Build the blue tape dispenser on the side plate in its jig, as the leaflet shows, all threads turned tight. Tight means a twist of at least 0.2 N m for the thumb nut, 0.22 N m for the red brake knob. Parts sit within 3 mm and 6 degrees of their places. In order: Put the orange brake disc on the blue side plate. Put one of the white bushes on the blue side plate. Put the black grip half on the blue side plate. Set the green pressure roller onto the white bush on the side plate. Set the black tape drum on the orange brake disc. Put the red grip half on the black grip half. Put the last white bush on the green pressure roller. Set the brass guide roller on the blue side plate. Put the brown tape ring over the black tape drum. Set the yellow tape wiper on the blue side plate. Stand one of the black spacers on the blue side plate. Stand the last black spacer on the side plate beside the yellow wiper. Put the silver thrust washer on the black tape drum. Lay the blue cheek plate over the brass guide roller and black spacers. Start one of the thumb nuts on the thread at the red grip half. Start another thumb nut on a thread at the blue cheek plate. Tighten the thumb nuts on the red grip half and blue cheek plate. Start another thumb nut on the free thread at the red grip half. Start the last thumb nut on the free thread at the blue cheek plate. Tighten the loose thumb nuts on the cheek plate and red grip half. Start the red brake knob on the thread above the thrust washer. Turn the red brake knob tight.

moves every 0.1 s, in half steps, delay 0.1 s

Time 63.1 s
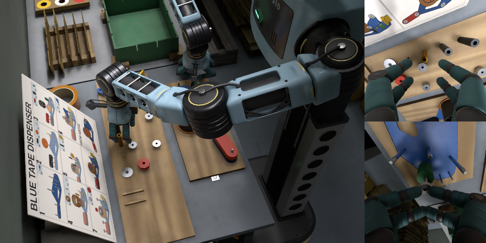C553 R508742487502597524400500508008t519488609i519512609m481506608r481494609e486662542 L454742430500600500509500600044t519530631i519470631m481470631r481529631e512662385

hold
L504500499
R503500496 L505500497
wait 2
R502498498
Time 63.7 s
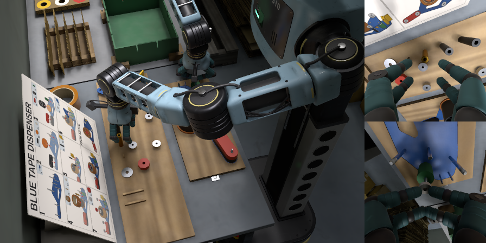C553 R508742486502597524400500508008t519488609i519512609m481506608r481494609e486662541 L455742430500600500509500600044t519530631i519470631m481470631r481529631e512662385

Rt500504499i500492494
hold
Lt500495501i500506500m500506500r500496501
R500502500 L502502500t500491501
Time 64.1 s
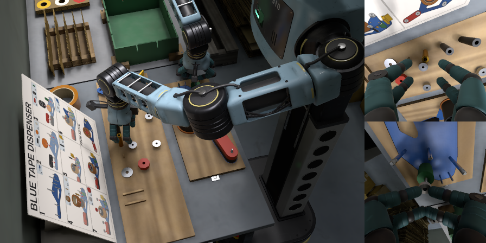C553 R508742486502597524400500508008t519487610i519512609m481506608r481494609e486662541 L455742430500600500509500600044t519530631i519470631m481470631r481529631e512662384

R500506500 L502504500t500495500r500495500
R500508500 L502508498t500495500i500506500m500506500r500495500
R502508500t500505496i500494496 L502508498t500498499i500502499m500502499r500498499
R502508500 L502516498t500495499i500507498m500507498r500493498
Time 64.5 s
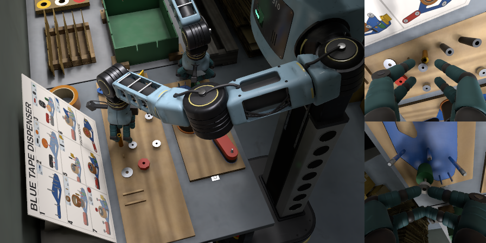C553 R508743486502597524400500508008t519487610i519511608m481506608r481494609e486662541 L455743430500600500509500600031t519523631i519476631m481476631r481525631e512663385

R502510500 L502522498t500499500i500502500m500502500r500497500
R502510498 L504522501500500500500t500498499i500505499m500505499r500496499
R502508498 L502516500t500495499i500509498m500509498r500492498
Lt500501501i500499501m500499501r500500501
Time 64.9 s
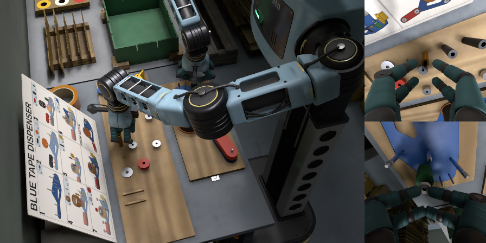C553 R508744486502597524400500508008t519487610i519511608m481506608r481494609e486663541 L455746430500600500508500600023t519520631i519481631m481480631r481520630e513665386

Lt500502501i500496501
hold
hold
Rt500505496i500495497
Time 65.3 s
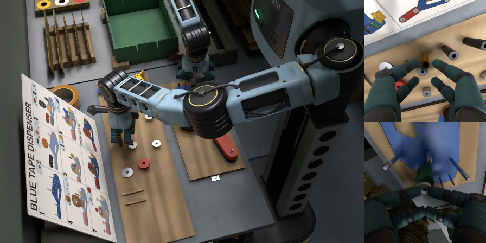C553 R508745486502597524400500508008t519487610i519511608m481506608r481494609e486663541 L455747430500600500508500600023t519520631i519481631m481481631r481519631e513665387

R502500500 Lt500495500i500505500m500506500r500495500
R502504500 Li500505500
R502510500 L505500497t500495500m500506500r500495500
R502512498 Lt500495500i500505500m500506500r500495500
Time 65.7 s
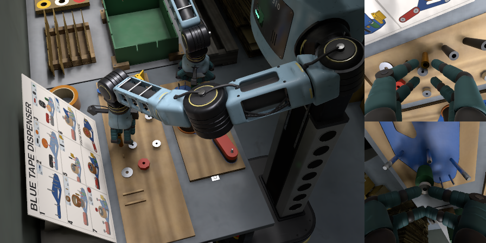C553 R508745486502597524400500508008t519488609i519512609m481506608r481494609e486663541 L455747430500600500508500600018t519517631i519483631m481484631r481517631e513665387

R502510498 Lt500495500i500505500m500506500r500495500
L502498500t500495500i500505500m500506500r500495500
Lt500501500i500499500m500506500r500495500
Lt500501500m500506500r500495500
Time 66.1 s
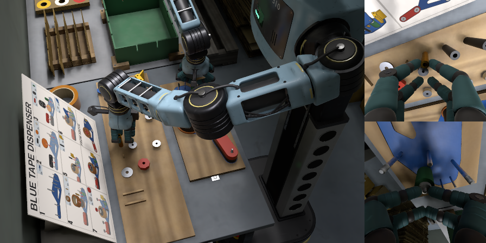C553 R508747486502597524400500508008t519488609i519512609m481506608r481494609e486664540 L455747429500600500508500600010t519512632i519486631m481490631r481511631e513665387

Lr500495500
Lt500496498i500505498m500503498r500497498
Lt500492498i500511497m500508496r500492496
Lt500490496i500515494m500513493r500488493
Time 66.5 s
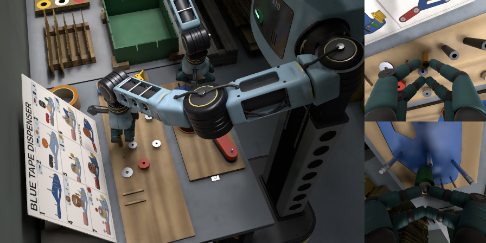C553 R508747486502597524400500508008t519488609i519512609m481506608r481494609e486664540 L455747430500600500508500600011t519513631i519485631m481494632r481508632e513665387

hold
Li500514494
Rt500503498i500495497m500495497r500505497
Rt500501499i500498499m500498499r500502499
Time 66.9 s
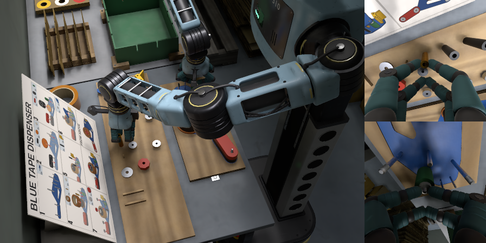C553 R508747486502597524400500508008t519488609i519512609m481506608r481494609e486664540 L455747430500600500508500600008t519511631i519487631m481495631r481507630e513665387

Rt500499500i500501500m500501500r500499500
Rt500496500i500504500m500503500r500497500
Rt500494500i500506500m500505499r500495499
Rm500511500r500489500
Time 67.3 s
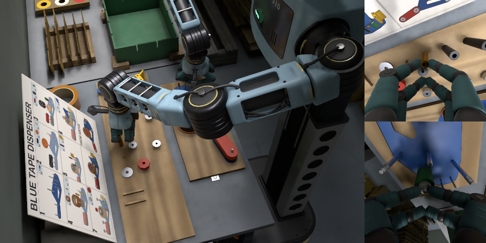C553 R508747486502597524400500508012t519485609i519514609m481508609r481492609e486664540 L455747430500600500508500600008t519511631i519487631m481495631r481507630e513665387

Rr500490500
Ri500502500
hold
hold
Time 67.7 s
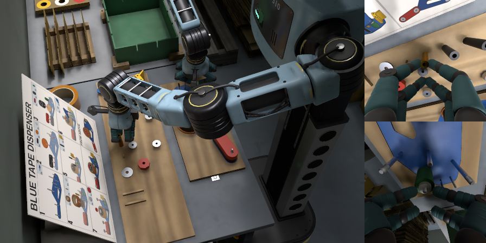C553 R508747486502597524400500508020t519482609i519518609m481518609r481482609e486664540 L455747430500600500508500600008t519511631i519487631m481495631r481507630e513665387

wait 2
R502496500
R502488500
R502478500
R502480498
hold
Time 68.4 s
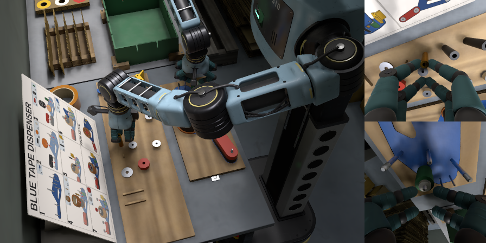C553 R508745487502597524400500508021t519482609i519519609m481518609r481482609e486663541 L455747430500600500508500600008t519511631i519487631m481495631r481507630e513665387

hold
hold
hold
Rt500494507i500505507m500506507r500495507
Rt500481518i500520518m500520518r500480518
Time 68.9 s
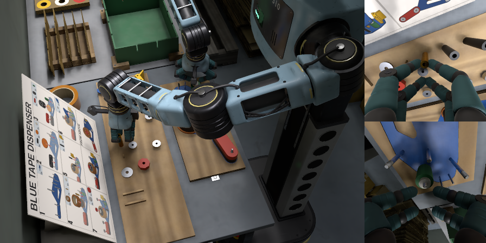C553 R508744486502597524400500508021t519481609i519519609m481518609r481481609e486663541 L455747430500600500508500600008t519511631i519487631m481495631r481507630e513665387

Rt500465521i500537521m500537521r500463521
Rt500461514i500537515m500537515r500463515
Rt500474505i500530506m500530506r500470506
Rt500486499
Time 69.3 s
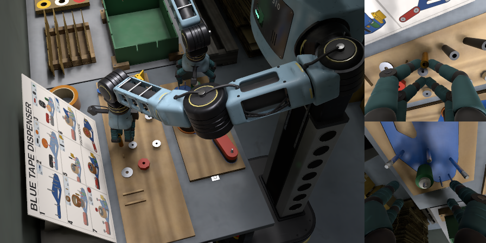C553 R508744486502597524400500508096t519442632i519554631m481554631r481446631e486663541 L455747430500600500508500600008t519511631i519487631m481495631r481507630e513665387

Rt500495499i500508499 Lm500511494r500490494
Lt500492497i500515494r500490495
R502496500500502500500 Lt500491497i500517493m500513493r500487494
R494484499496508501500 L502490498t500488495i500520491m500516491r500484492
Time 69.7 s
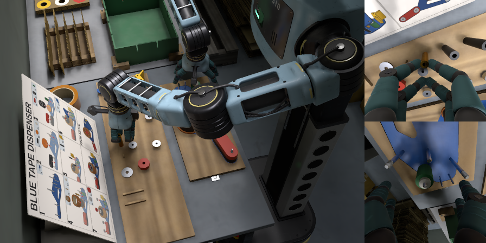C553 R508744486502597524400500508112t519434631i519566631m481566631r481434631e486663541 L455747430500600500508500600008t519511631i519487631m481496630r481507630e513665387

R482470497489514502500 L502480498i500520490r500483491
R459460493483524503500 L504458499m500517490r500483491
R433454491477530504500 L506444501500504500500
R401456486475538506500 L518442511500522500500
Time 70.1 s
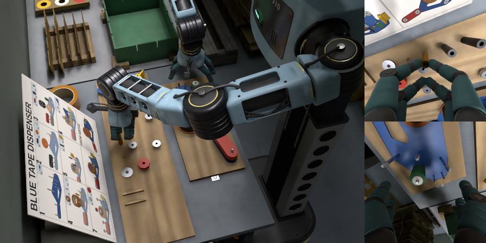C553 R503739486503599517402500518112t519434631i519566631m481566631r481434631e488660546 L455743430500600500509500600007t519511631i519488631m481496630r481507630e513664386

R379460483472540508500 L533452522500544500500
R367466481472542512500 L551462535500560500500
R362470478471540514500 L562468542500564500500
R362476478471540516500e503486507 L569470548500562498500
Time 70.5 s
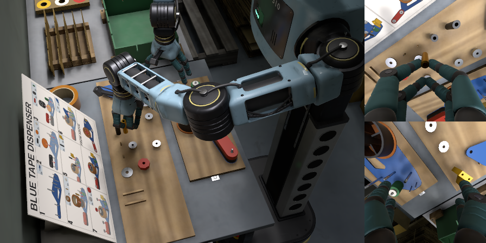C553 R482733483500600500409500541112t519434631i519566631m481566631r481434631e492655554 L460735434499600500534500594007t519511631i519488631m481496630r481507630e512659381

R359480479473540516500 L573472552500562498500
R359484479475540518500 L575476553500560498500
R360486477476540521500 L576478555500560500500
R360488477478540523500 L577478553500560500500
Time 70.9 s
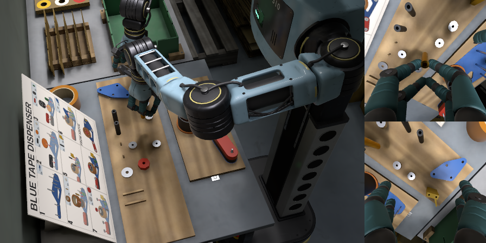C553 R456729479490598485421501562112t519434631i519566631m481566631r481434631e492653554 L473730443500600500566500575007t519511631i519488631m481496630r481507630e512656380

R360490475480540523500 L579480553500560498500
R360494475480540525500 L579482553500560498500
R360496475481540527500 L578482555500560498500
R362500476481542529500e471518441 L574484554500560500500
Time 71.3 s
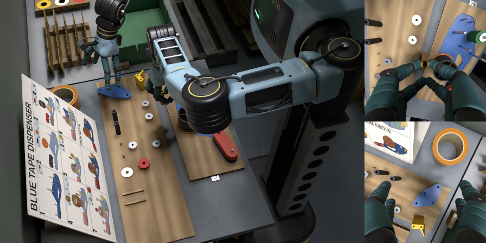C553 R431728475473594478438501579112t519434631i519566631m481566631r481434631e489655549 L486727452500600500588500547007t519511631i519488631m481496630r481507630e511654382

R364502474483544532500e470516432 L573486552500560500500
R374510476484548534500 L569490550500560498500
R388522476486548536500 L566492545500558498500
R428548482491536529500 L555498537502556498500
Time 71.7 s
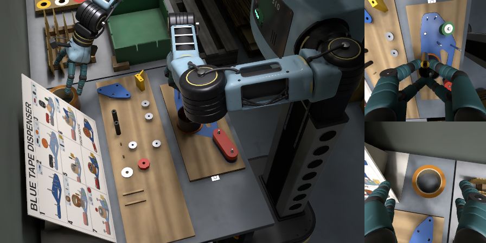C553 R406728472451585480462500592112t519434631i519566631m481566631r481434632e484658538 L498725462500600500599500512007t519511631i519488631m481496630r481507630e510653387

R467572489 L542508527502552500500
R495574495 L526520516502536500500
R505560497 L513528506500518500500
R507534497500500502500 L506522501
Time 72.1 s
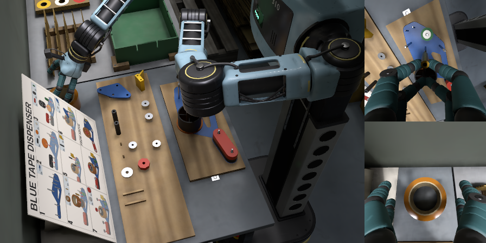C553 R399739471441579484473500596112t519434631i519566631m481566631r481434632e482665529 L505727466500600500599500484007t519511631i519488631m481496630r481507630e509653392

hold
L502502498
R505500497
hold
R504500499
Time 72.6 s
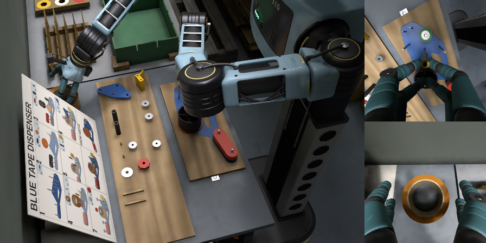C553 R399742470441579484473500596112t519434631i519566631m481566631r481434632e483667527 L505729467500600500599500483007t519511631i519488631m481496630r481507630e509655393

R506504499 L500502498502500498500
R510510502 L499506496505500497500
R510518502 L499508496
R506526501 L501510496
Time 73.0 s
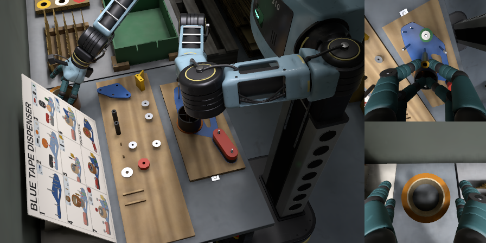C553 R400744471441579483473500596112t519434631i519566631m481566631r481434632e483668527 L504730466501600501599499483007t519511631i519488631m481496630r481507630e510655392

R504534499 L502510498
R504540499 L502510500
R504538499 L502508500
R504532499 L502506498
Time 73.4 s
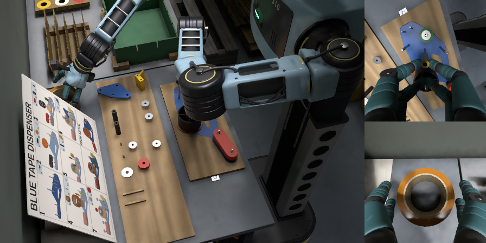C553 R400750471441579484473500596112t519434631i519566631m481566631r481434632e484670525 L504732466502600502599499483007t519511631i519488631m481496630r481507630e510656392

R504522501 L504504499
R502512498
R502506498
hold
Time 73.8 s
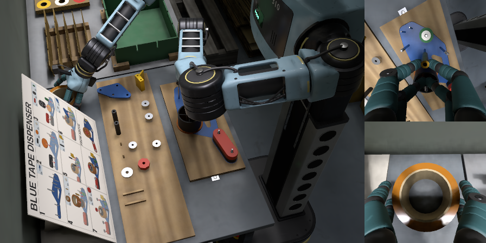C553 R400754470441579483473500596112t519434631i519566631m481566631r481434632e484673523 L504733466502600502599499483007t519511631i519488631m481496630r481507630e510657392

hold
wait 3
R506496499
hold
hold
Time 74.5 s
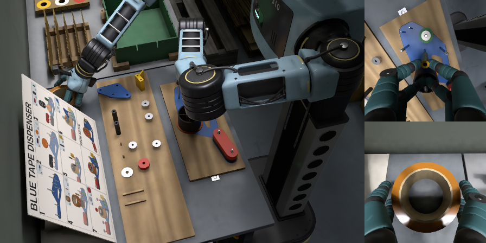C553 R400754470441579483473500596112t519434631i519566631m481566631r481434632e484673522 L504733466502600502599499483007t519511631i519488631m481496630r481507630e510657392

hold
Rt500506500i500493500m500494499r500506499 L502510498
Rt500512500i500487500m500488499r500512499 L502524498
Rt500512500i500488500 L502542498
Rt500506500i500498500m500495500r500505500 L502552498
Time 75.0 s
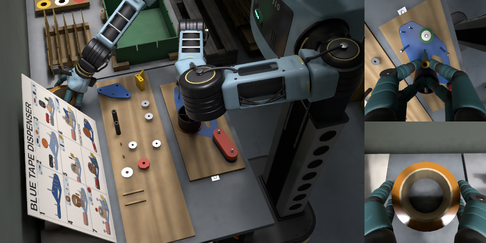C553 R400754471441579484473500596104t519440631i519561631m481560631r481440631e484673522 L504734466502600502599499483007t519511631i519488631m481496630r481507630e510657392

Rt500503502i500493503m500495503r500504503 L502552498
Rt500508503i500483504m500486504r500513504 L504546499
Rt500512503i500476504m500479504r500518504 L502534498
Ri500478503m500481502 L502524498
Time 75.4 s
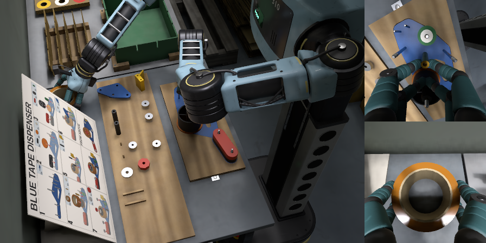C553 R400754471441579484473500596099t519443632i519558632m481556632r481444632e484673523 L504743466502600502599499483007t519511631i519488631m481496630r481507630e511662394

Rt500513502i500480503m500482502r500518502
Rm500483502
hold
hold
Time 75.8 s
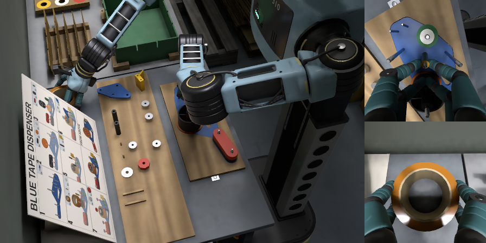C553 R400754471441579484473500596098t519443632i519557632m481555633r481445633e484673522 L504747466502600502599499483007t519511631i519488631m481496630r481507630e511663395

Rt500521502i500466501m500469501r500531501
Rt500529501i500455498m500458498r500542498
Ri500454498m500457498r500543498
Ri500454498
Rm500456498
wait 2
L502500498t500493497i500510496m500509496r500491496
Lt500499500i500501500m500499500r500499500
Lt500502500i500498500m500498500r500502500
Lt500504500i500496500m500496500r500504500
Lt500506500i500494500m500490500r500508500
Lt500506500i500494500m500490500r500508500
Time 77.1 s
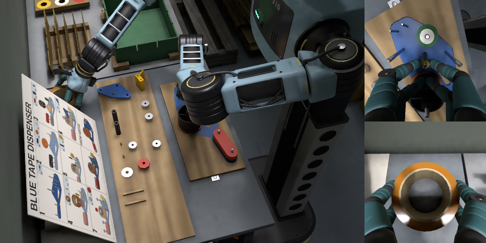C553 R400754471441579484473500596096t519444632i519557632m481555633r481446633e484673522 L504747466502600502599499483014t519514631i519484631m481492631r481510630e511663394

Lt500502500i500499500
Lm500496500r500503501
Rt499529502i501454498m501457498r501542498 Lr500502501
hold
R504494501 L502486498
